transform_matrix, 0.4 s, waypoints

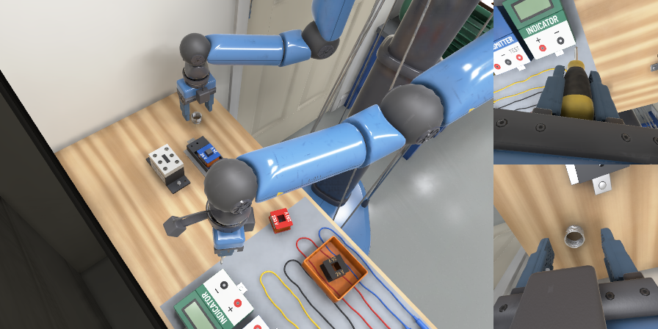R 310 -423 66, 0 0 -100, 93 -38 0, 63. L 631 -92 227, 0 0 -100, -73 -68 0, 30. Base. Camera 849 37 911, -48 -24 -85, -57 81 9
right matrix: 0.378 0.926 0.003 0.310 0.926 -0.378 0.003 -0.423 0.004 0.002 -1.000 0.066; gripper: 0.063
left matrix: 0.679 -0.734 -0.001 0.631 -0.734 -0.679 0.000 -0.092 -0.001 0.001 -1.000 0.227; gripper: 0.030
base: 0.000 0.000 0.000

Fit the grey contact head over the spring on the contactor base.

right matrix: 0.262 0.965 -0.003 0.300 0.965 -0.262 -0.003 -0.436 -0.004 -0.002 -1.000 0.063
left matrix: 0.679 -0.734 -0.001 0.631 -0.734 -0.679 0.001 -0.092 -0.002 0.000 -1.000 0.227; gripper: 0.000
